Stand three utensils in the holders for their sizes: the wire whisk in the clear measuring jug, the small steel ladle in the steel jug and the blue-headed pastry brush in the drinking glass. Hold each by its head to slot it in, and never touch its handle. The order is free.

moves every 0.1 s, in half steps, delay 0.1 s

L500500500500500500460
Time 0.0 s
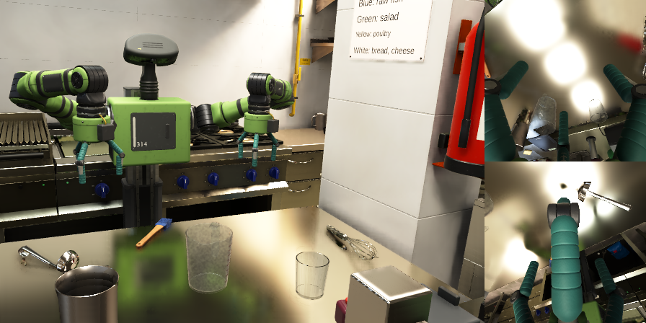C514 R413572491500600500409500459102e358526533 L512574553500600500591500541102e533529619

L492504502500504500460
L480510505500510500460
L454524510500522500500
L429538515500532500500
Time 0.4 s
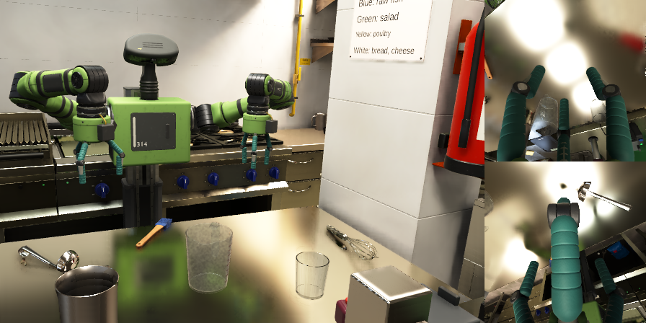C514 R413572491500600500409500459102e358526533 L510575554500600500592500538061e533529619

L401552521500542500500
L385562524500548500500
L375568526500550500500e486508463
L371570528500550500500e480506453
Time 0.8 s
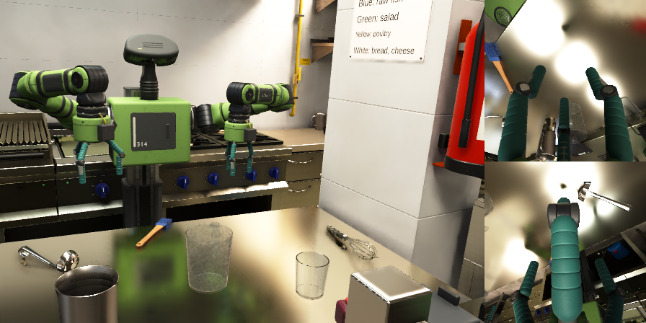C514 R413572491500600500409500459102e358526533 L495583557500600500599500517062e532531617

L369574528500550502500e473506443
L371576530500548502500
L373578528500548502500
L375580528500548502500
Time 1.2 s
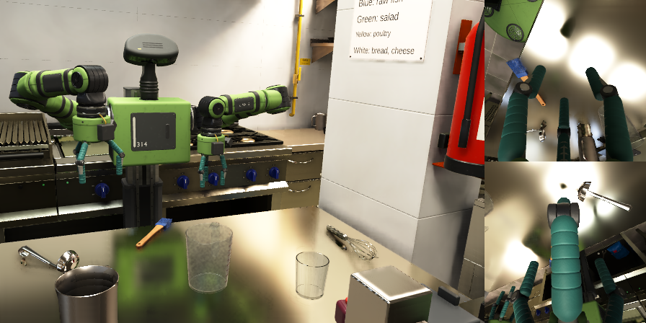C514 R413572491500600500409500459102e358526533 L475594561500600500599499490062e528532608

L377582526500550502500
L381584526500552500500
L391586525500552500500
L401584523500554500500
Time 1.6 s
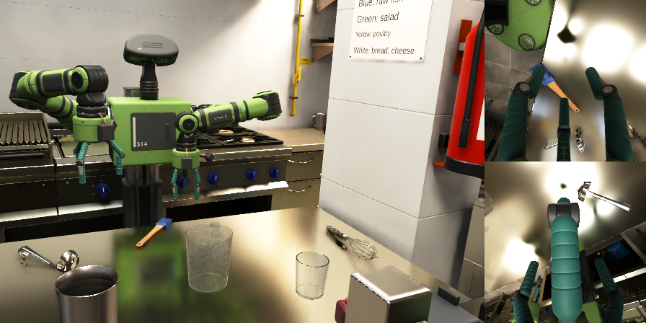C514 R413572491500600500409500459102e358526533 L456607565500600500593499463062e520536595

L419582518500550502500e437542437
L437578515500546502500
L456566510500538502500
L472552507500526502500
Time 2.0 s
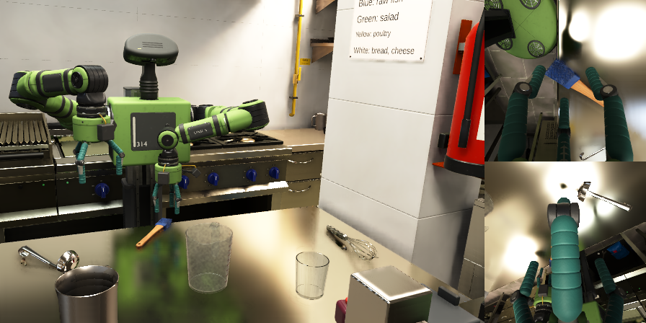C514 R413572491500600500409500459102e358526533 L443620568500600500580500439062e509543583

L486532503500516500500
hold
L498506500
hold
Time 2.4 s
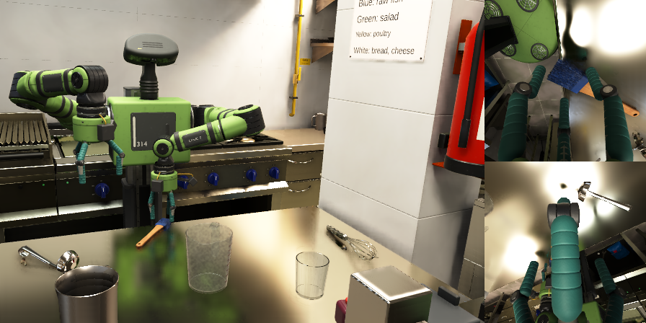C514 R413572491500600500409500459102e358526533 L440626569500600500573500432062e506547580

hold
L500502500
L500508500
L500516502
L500522502
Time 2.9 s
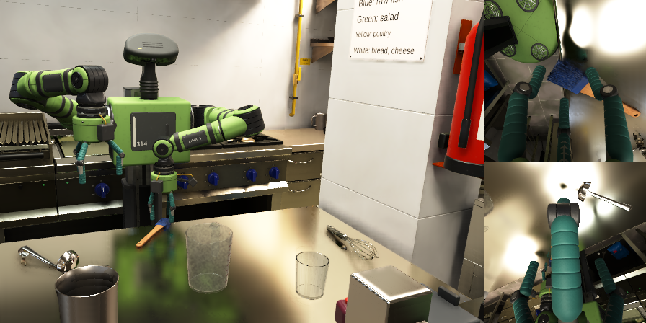C514 R413572491500600500409500459102e358526533 L440626569500600500573500432062e506547580

L500522502
L500516500
hold
hold
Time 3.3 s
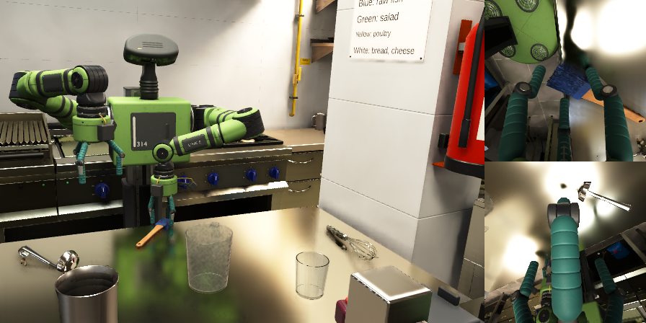C514 R413572491500600500409500459102e358526533 L440630569500600500573500432062e505549579

hold
hold
L500502500500500500465
hold
L500504500
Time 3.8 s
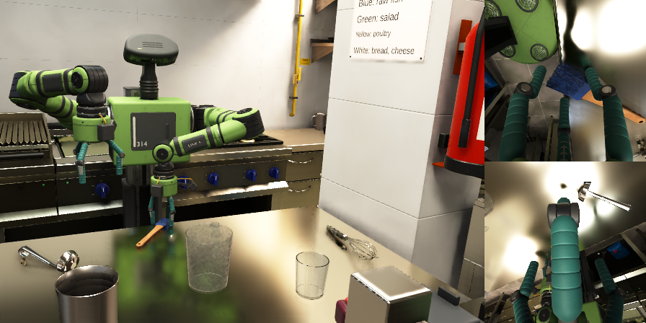C514 R413572491500600500409500459102e358526533 L440630569500600500573500432053e505550579

L500502500
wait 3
L502500500
L502488500500502498500
L506470500500506496500
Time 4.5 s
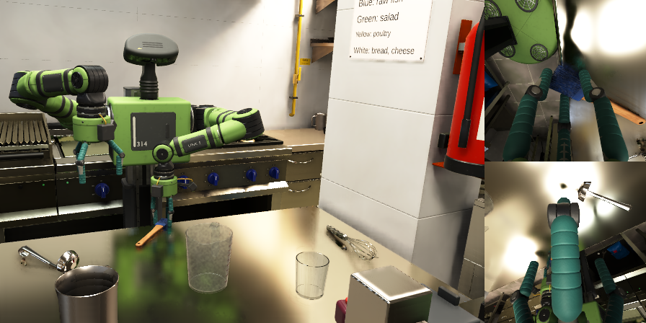C514 R413572491500600500409500459102e358526533 L440630569500600500573500432042e505550579

L514438497501514488500
L522414497501522480500
L538396490503530470500
L549390486502534466500e479414513
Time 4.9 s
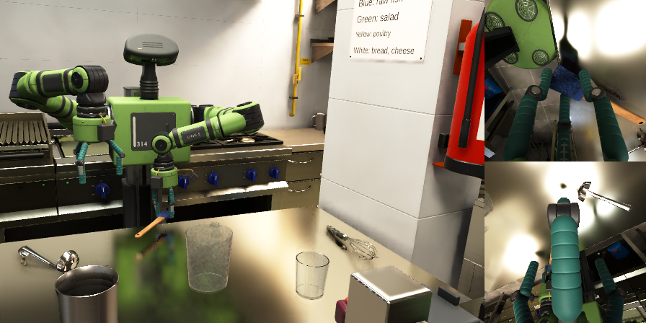C514 R413572491500600500409500459102e358526533 L443621569507600500568495427042e505544580

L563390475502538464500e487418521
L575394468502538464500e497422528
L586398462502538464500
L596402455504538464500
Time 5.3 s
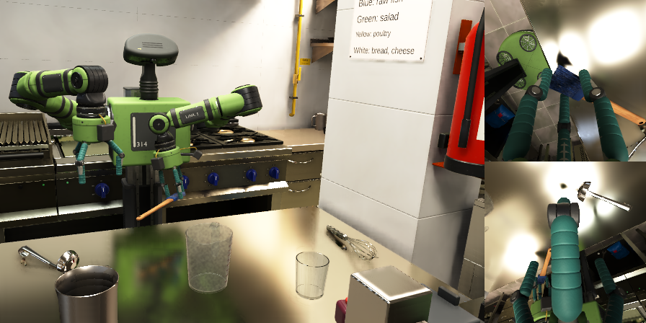C514 R413572491500600500409500459102e358526533 L452604565526597498549485414042e503532583

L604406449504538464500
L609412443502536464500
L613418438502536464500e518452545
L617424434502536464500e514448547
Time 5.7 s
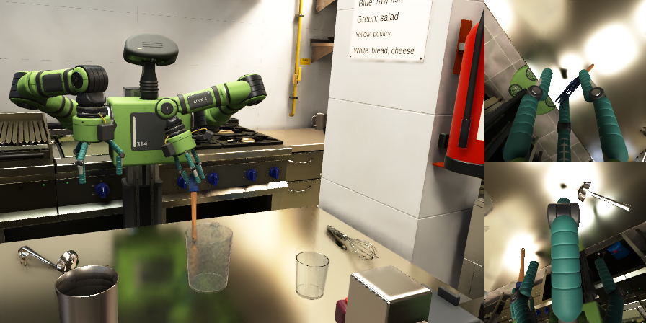C514 R413572491500600500409500459102e358526533 L469589557543590493527479406041e506523589

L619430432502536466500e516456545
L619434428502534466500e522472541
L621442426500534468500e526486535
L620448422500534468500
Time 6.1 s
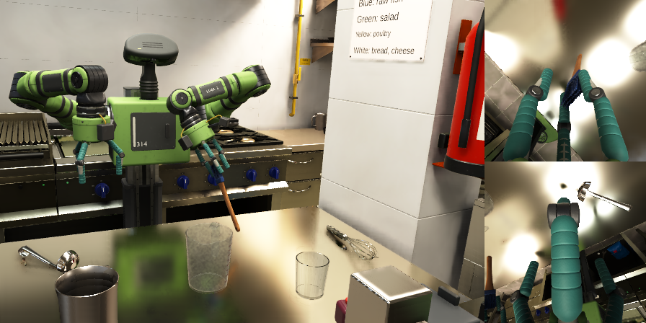C514 R413572492500600500409500459102e358526533 L487578546556581484505478403041e509517596

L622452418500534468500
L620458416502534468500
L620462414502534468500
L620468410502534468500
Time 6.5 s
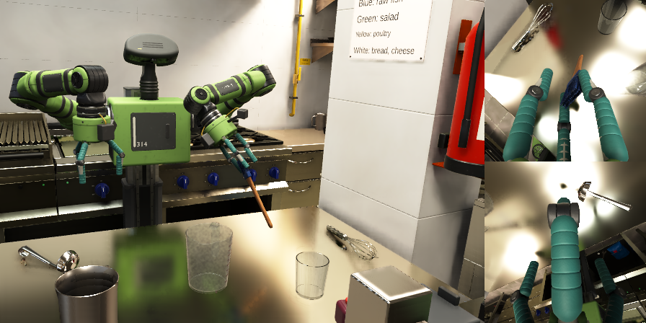C514 R413572491500600500409500459102e358526533 L506570533565571474484480403041e513516600

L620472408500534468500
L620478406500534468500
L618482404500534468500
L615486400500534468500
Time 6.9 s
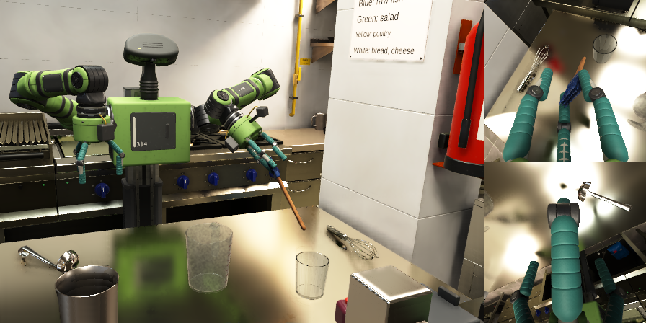C514 R413572491500600500409500459102e358526533 L526566519571560463464486408041e517519601

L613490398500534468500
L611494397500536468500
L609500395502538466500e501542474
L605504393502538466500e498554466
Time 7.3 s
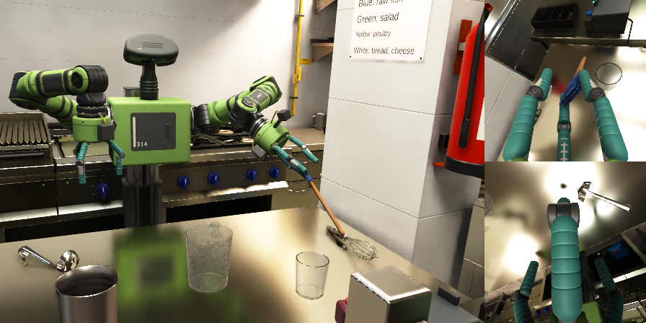C514 R413572491500600500409500459102e357526533 L544564504573548451447494416041e519525599

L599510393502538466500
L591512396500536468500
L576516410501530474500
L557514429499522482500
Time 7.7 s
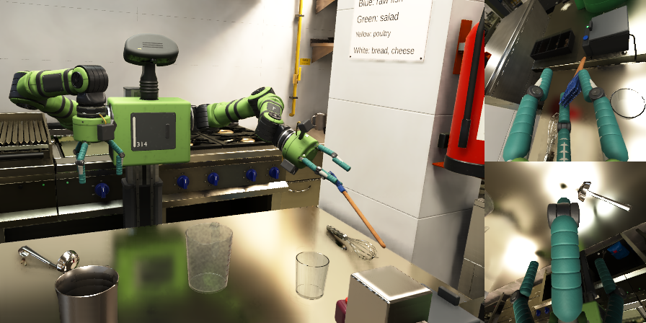C514 R413572491500600500409500459102e357526533 L560565487569537438432507427041e518534593

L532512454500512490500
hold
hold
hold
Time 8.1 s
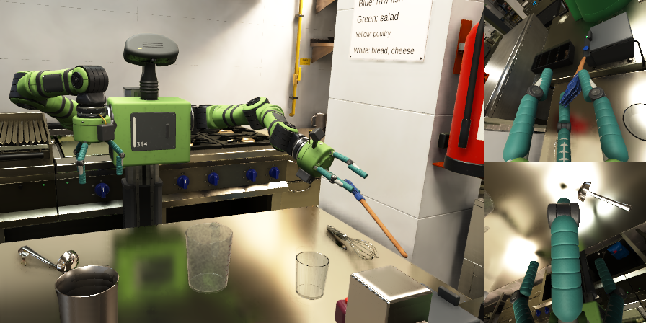C514 R413572491500600500409500459102e358526533 L566566480567532433427511432041e514542587

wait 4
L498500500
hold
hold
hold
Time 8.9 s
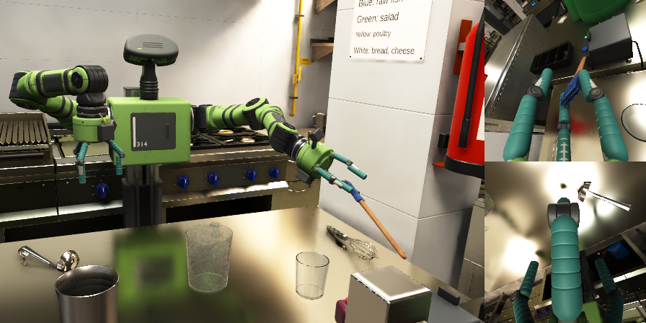C514 R413572491500600500409500459102e358526533 L566567480567532433427511432041e513542586

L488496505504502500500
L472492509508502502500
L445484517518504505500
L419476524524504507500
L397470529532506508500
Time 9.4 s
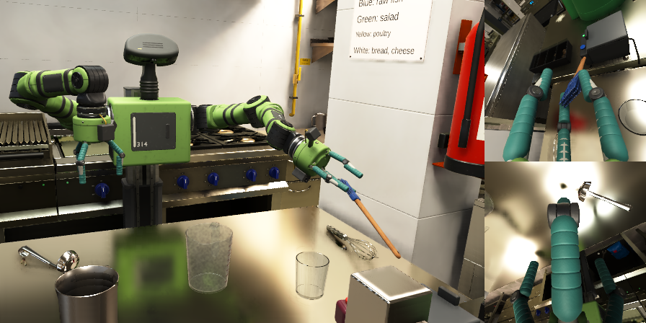C514 R413572491500600500409500459102e358526533 L562566481566535434426513434041e514539588

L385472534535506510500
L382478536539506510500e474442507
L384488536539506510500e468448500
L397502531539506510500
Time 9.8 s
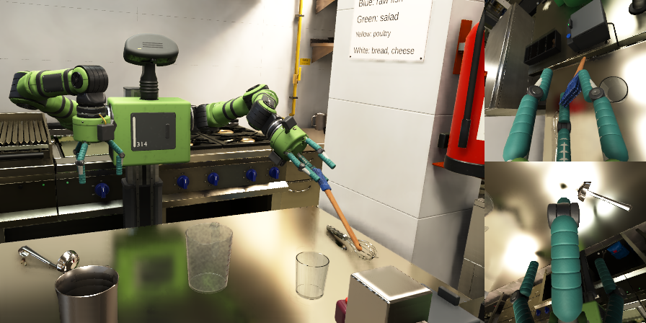C514 R413572491500600500409500459102e358526533 L546562486562550439424520439041e513530590

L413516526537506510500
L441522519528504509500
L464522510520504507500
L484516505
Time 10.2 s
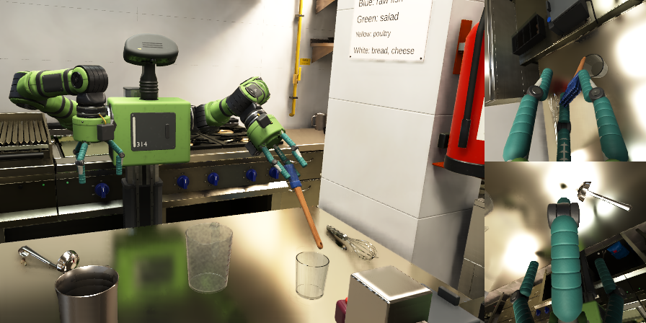C514 R413572491500600500409500459102e358526533 L531563490557564448420528446041e508526589

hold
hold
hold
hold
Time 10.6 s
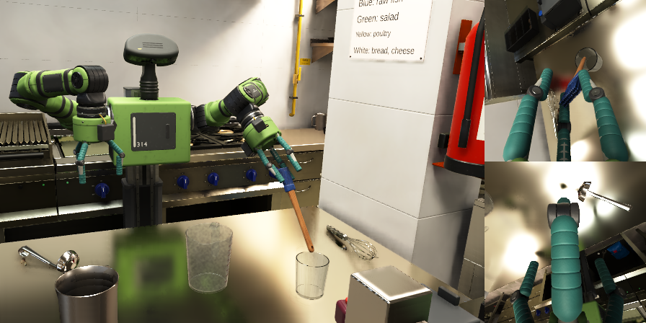C514 R413572491500600500409500459102e358526533 L529565491556567451419529448041e507526588

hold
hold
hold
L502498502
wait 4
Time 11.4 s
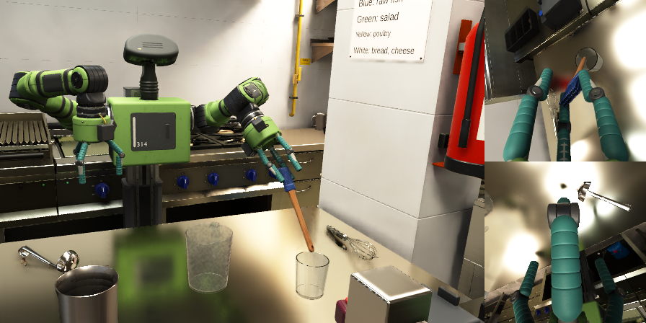C514 R413572491500600500409500459102e358526533 L529564491555567451419529448041e507526588

L502510498
L504524496
L508548492
L512568489
L513584487
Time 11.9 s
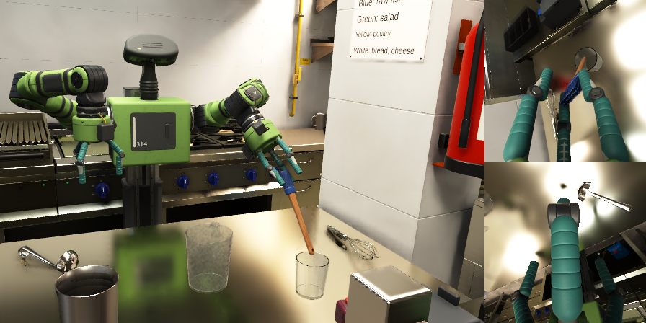C514 R413572491500600500409500459102e358526533 L530567491556567451420529448041e508528588

L513590487
L511582487
L510568490e497532484
L506550492
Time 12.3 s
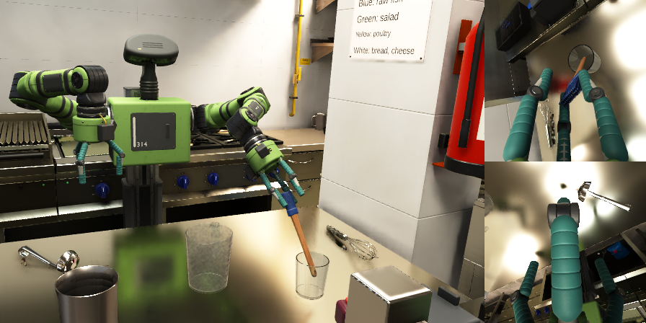C514 R413572491500600500409500459102e358526533 L532581489556567451420529448041e509534585

L504532494500500498520
L502520498
hold
L500506500
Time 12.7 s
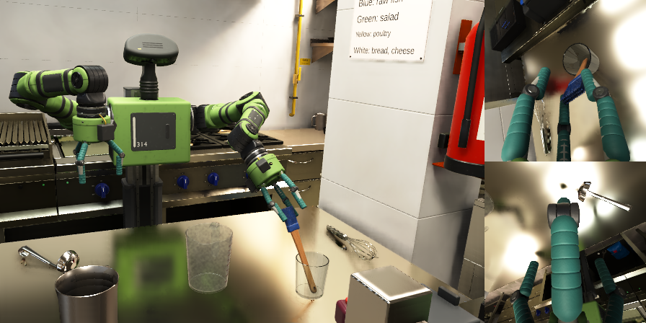C514 R413572491500600500409500459102e358526533 L533587487556567451420529448058e508537584

hold
hold
hold
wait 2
R496506500498504498486 L494490506
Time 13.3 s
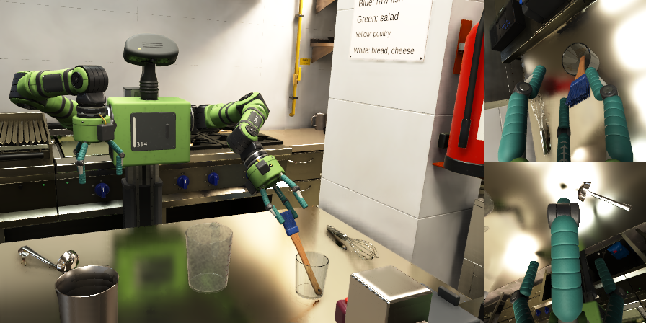C514 R413572491500600500409500459102e358526533 L533588487556567451420529448061e508538584

R492514500496510494500 L487478513
R484528499491520486500 L473458523
R476542499487528481500 L463446532
R468554500483534477500 L461444532
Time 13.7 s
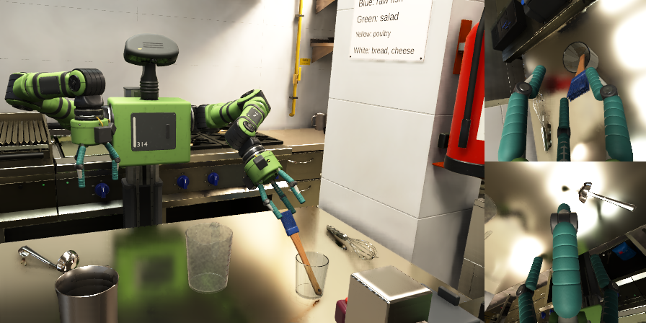C514 R412574491504600497406503465088e354527533 L531585489556567451420529448061e509536585

R464564500481538475500 L469454528
R462570500481540475500 L483472519
R464576498483540475500 L492488508
R466578496483540475500
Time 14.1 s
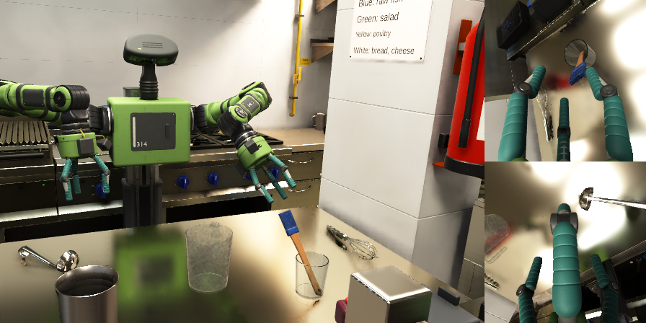C514 R406584491515598485402513484088e340533535 L526577494556567451420529448061e510530589

R468578496481538473500
R470578495481538473500
R472576495481538473500e441544531
R480570493483538475500e455534526
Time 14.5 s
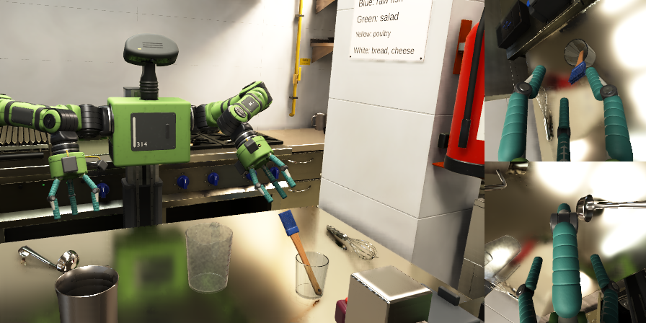C514 R401597490524593471404526503088e327541540 L526577494556567451420529448061e510529589

R486564491485534477500e467534520
R494550492487526483500e481528511
R498538494491516488500e488518507
Re496510502 L500500500
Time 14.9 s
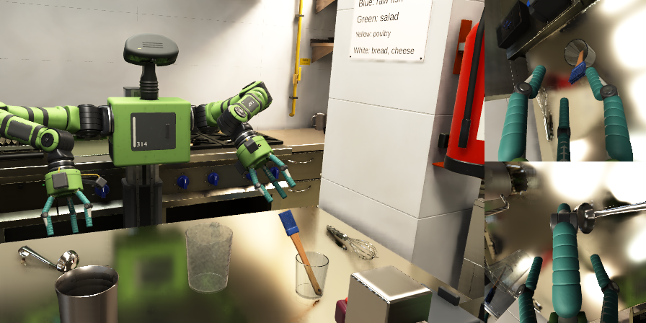C514 R399607489528587459409538518088e321546543 L526577494556567451420529448061e510529589

R500510498498504498500
hold
R500502500
hold
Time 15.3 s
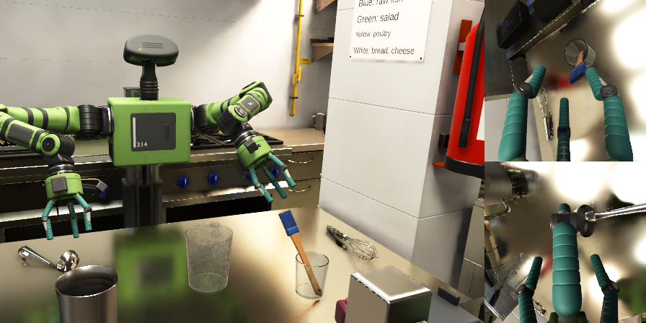C514 R399609489529586457410540519088e320548544 L526577494556567451420529448061e510529589

hold
R502512496
R504526492
R507548488
R509562484
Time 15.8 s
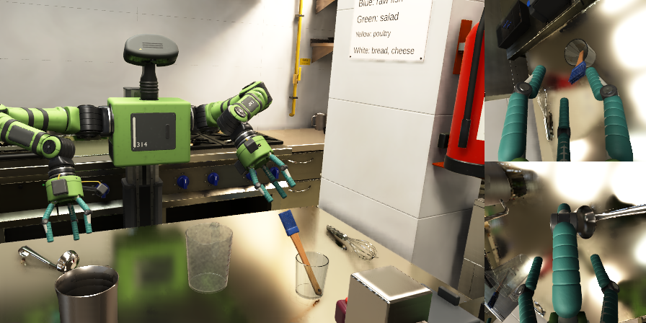C514 R399611488528586457410540520088e321548543 L526577494556567451420529448061e510529589

R511568483
R509564484
R508552490
R506538494
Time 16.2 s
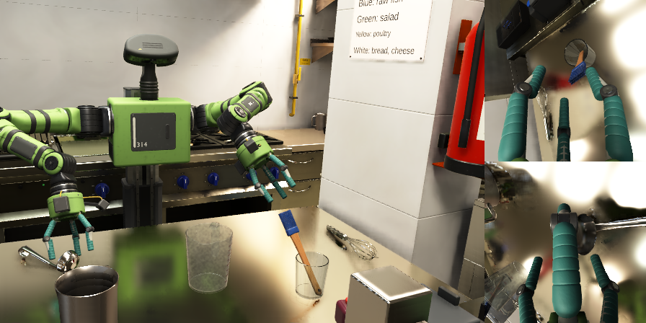C514 R401621485528586457410540520088e324551540 L526577494556567451420529448061e510529589

hold
R500510498
hold
hold
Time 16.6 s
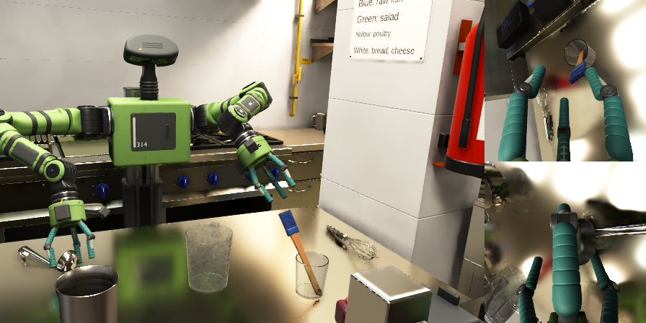C514 R401625485528586457410540520088e326552539 L526577494556567451420529448061e510529589

hold
R500502500500500500460
hold
R502502500
hold
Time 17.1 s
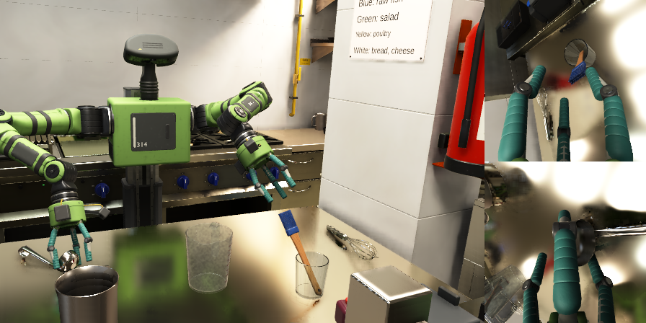C514 R401625485528586457410540519065e326553539 L526577494556567451420529448061e510529589

hold
R500500500
R500488498500500498500
R502468496498502496500
R506432490494504490500e485478513
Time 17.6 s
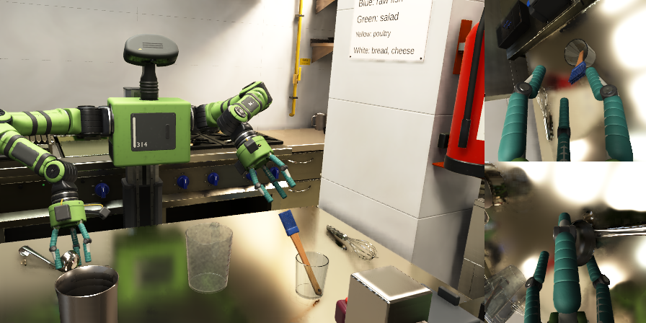C514 R401624485529585457410540520064e326553539 L526577494556567451420529448061e510529589

R511400483489506484500
R517376473485508479500
R524366463481508477500
R530366451481508475500
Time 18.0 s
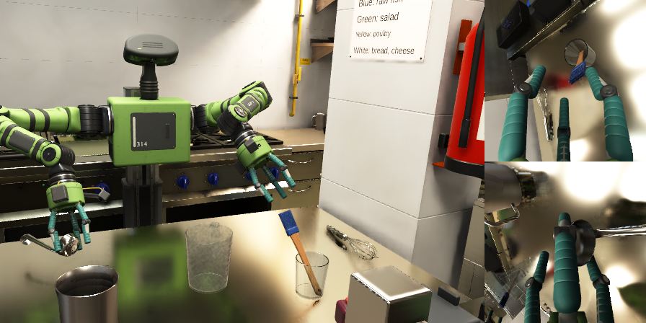C514 R403609482534580451415549520064e323549541 L526577494556567451420529448061e510529589

R535368442479508473500
R541372434479510473500e518474491
R545376428479510471500e525470487
R548380422479510473500
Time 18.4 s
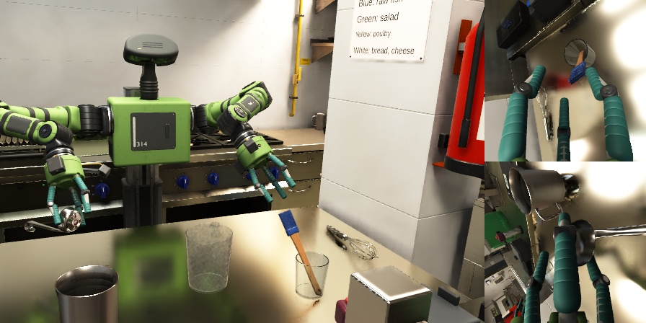C514 R408589473542569441424562518064e323546542 L526577494556567451420529448061e510529589

R552386415479508471500
R556394409479510471500
R557400403477510471500
R559408399477510471500
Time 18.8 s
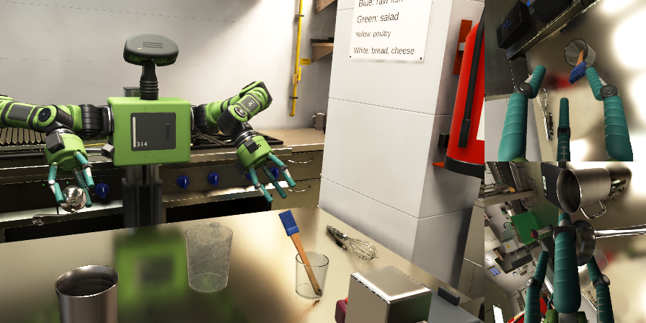C514 R417571459549554432435575514064e330542538 L526577494556567451420529448061e510529589

R563414397476510469500
R565422393474512467500
R567430389474512465500e600508461
R569440385472512463500
